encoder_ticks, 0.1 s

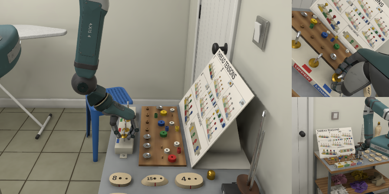R joints 10 64 128 -49 0, 453 -56 56, 0 0 -100, 98 -18 0, 19, tips 14 30 124, 21 65 126, 4 62 125. Torso joints 819. Camera 329 -836 615, 22 86 -46, 97 -25 0
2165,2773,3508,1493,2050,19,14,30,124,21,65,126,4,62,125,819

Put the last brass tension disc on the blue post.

2165,2794,3494,1486,2050,4,15,36,123,21,60,124,4,61,124,819
